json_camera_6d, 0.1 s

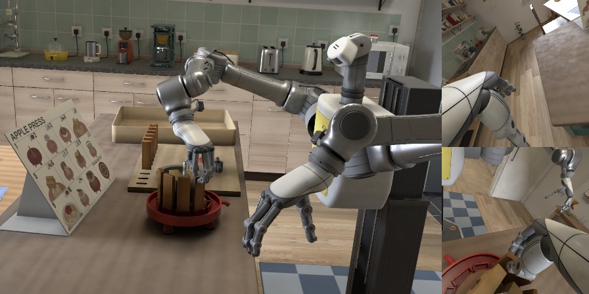R -56 77 1269, -4 95 30, 61 26 -75, 16, tips 16 35 134, 26 67 136, 7 66 135, -12 45 64. L 106 164 863, -6 95 31, 92 -7 38, 104, tips 9 10 133, 25 -112 135, 6 -113 135, -11 -113 131. Camera 625, 6 -95 -31
{"right": {"position": [-0.056, 0.077, 1.269], "rotation": [0.795, -0.152, 0.587, 0.606, 0.257, -0.753], "gripper": 0.016, "thumb": [0.016, 0.035, 0.134], "index": [0.026, 0.067, 0.136], "middle": [0.007, 0.066, 0.135], "ring": [-0.012, 0.045, 0.064]}, "left": {"position": [0.106, 0.164, 0.863], "rotation": [-0.380, -0.306, 0.873, 0.923, -0.066, 0.379], "gripper": 0.104, "thumb": [0.009, 0.010, 0.133], "index": [0.025, -0.112, 0.135], "middle": [0.006, -0.113, 0.135], "ring": [-0.011, -0.113, 0.131]}}

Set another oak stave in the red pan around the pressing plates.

{"right": {"position": [-0.055, 0.068, 1.267], "rotation": [0.795, -0.152, 0.587, 0.605, 0.257, -0.753], "gripper": 0.016, "thumb": [0.016, 0.034, 0.134], "index": [0.026, 0.067, 0.136], "middle": [0.007, 0.066, 0.135], "ring": [-0.011, 0.045, 0.069]}, "left": {"position": [0.106, 0.164, 0.863], "rotation": [-0.380, -0.305, 0.873, 0.923, -0.065, 0.379], "gripper": 0.104, "thumb": [0.009, 0.010, 0.133], "index": [0.025, -0.112, 0.135], "middle": [0.007, -0.113, 0.135], "ring": [-0.011, -0.113, 0.131]}}
